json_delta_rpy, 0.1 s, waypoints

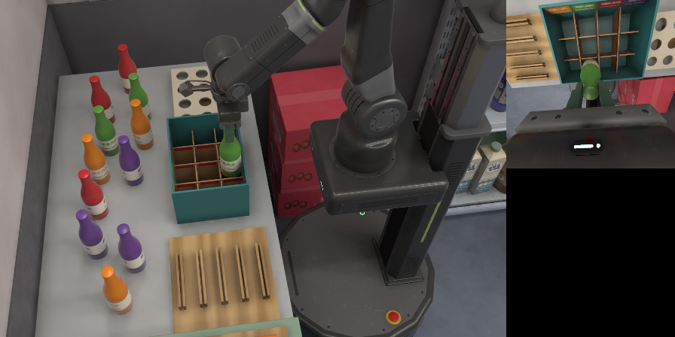R 393 -14 219, 0 0 -100, 0 -100 0, 27. Base. Camera 453 873 1238, -8 -60 -79, -99 14 0

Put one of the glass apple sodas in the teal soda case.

{"arm": {"position": {"x": 0.0, "y": -0.7, "z": -57.1}, "rotation": {"roll": 0.1, "pitch": 0.2, "yaw": 0.0}, "grip": 0.00}, "base": {"forward": -0.2, "left": 0.0, "turn_left": 0.0}}
